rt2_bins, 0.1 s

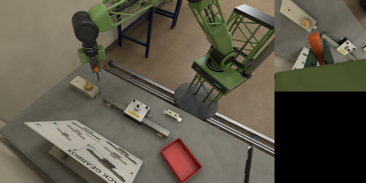R 972 -174 209, 0 0 -100, -98 21 0, 17. Base. Camera 1104 367 763, -35 -48 -81, -84 55 4

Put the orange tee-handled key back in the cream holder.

0 140 109 129 128 128 97 255 128 128 128
